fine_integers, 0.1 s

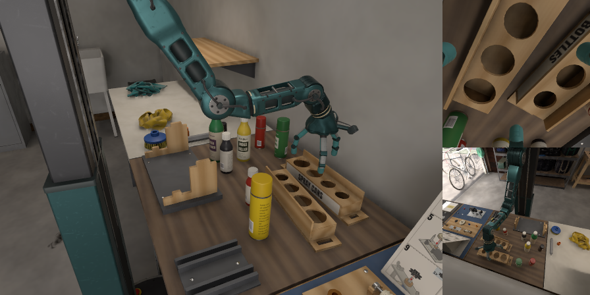R 582 -19 130, -1 0 -100, -99 -15 1, 133, tips 0 -75 153, 65 37 153, -65 38 153. Base. Camera 61 -741 619, 24 85 -47, 96 -28 -1
58193,-1867,13018,23722,-20428,-132,13309,0,-7466,15254,6469,3735,15253,-6510,3759,15281,0,0,0

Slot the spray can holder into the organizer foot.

58791,-2722,11809,23539,-20829,5,13326,0,-7530,15247,6461,3761,15246,-6577,3771,15262,-2,0,4
